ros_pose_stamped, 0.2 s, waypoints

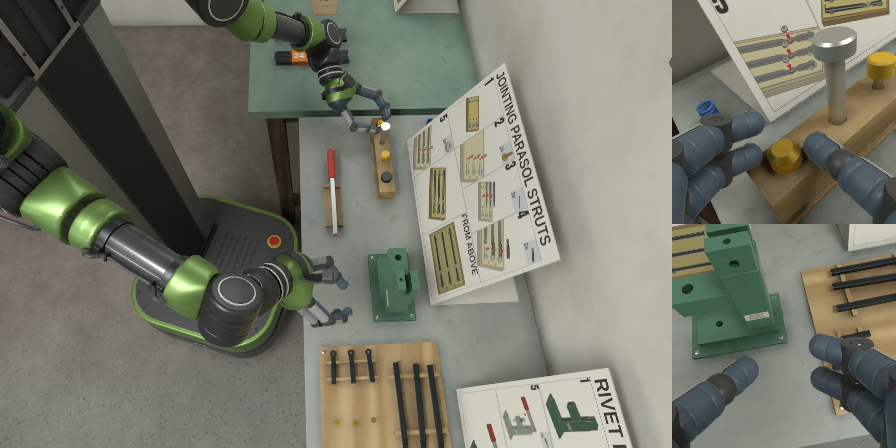R 443 -172 176, 65 16 -74, 24 -97 0, 32, tips 0 -25 145, 12 24 147, -12 24 147. L 405 311 53, 92 -22 -34, -32 -90 -30, 25, tips 0 21 145, 12 -21 146, -12 -21 146. Base. Camera 469 -383 927, -9 41 -91, 96 29 4
right_pose: {position: {x: 0.4429, y: -0.1718, z: 0.1760}, orientation: {x: -0.926, y: -0.112, z: -0.357, w: 0.045}}
right_gripper: {position: 0.0317}
right_thumb: {thumb_x: 0.0000, thumb_y: -0.0248, thumb_z: 0.1452}
right_index: {index_x: 0.0115, index_y: 0.0240, index_z: 0.1466}
right_middle: {middle_x: -0.0115, middle_y: 0.0240, middle_z: 0.1466}
left_pose: {position: {x: 0.4052, y: 0.3114, z: 0.0531}, orientation: {x: -0.788, y: 0.223, z: -0.574, w: 0.025}}
left_gripper: {position: 0.0247}
left_thumb: {thumb_x: 0.0000, thumb_y: 0.0213, thumb_z: 0.1452}
left_index: {index_x: 0.0115, index_y: -0.0206, index_z: 0.1461}
left_middle: {middle_x: -0.0115, middle_y: -0.0206, middle_z: 0.1461}
base: {forward: 0.0000, left: 0.0000, turn_left: 0.000}

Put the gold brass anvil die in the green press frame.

right_pose: {position: {x: 0.4433, y: -0.1714, z: 0.1758}, orientation: {x: -0.926, y: -0.112, z: -0.357, w: 0.044}}
right_gripper: {position: 0.0315}
right_thumb: {thumb_x: 0.0000, thumb_y: -0.0246, thumb_z: 0.1454}
right_index: {index_x: 0.0115, index_y: 0.0243, index_z: 0.1462}
right_middle: {middle_x: -0.0115, middle_y: 0.0243, middle_z: 0.1462}
left_pose: {position: {x: 0.4054, y: 0.3114, z: 0.0521}, orientation: {x: -0.788, y: 0.223, z: -0.573, w: 0.026}}
left_gripper: {position: 0.0177}
left_thumb: {thumb_x: 0.0000, thumb_y: 0.0172, thumb_z: 0.1452}
left_index: {index_x: 0.0115, index_y: -0.0166, index_z: 0.1461}
left_middle: {middle_x: -0.0115, middle_y: -0.0166, middle_z: 0.1461}
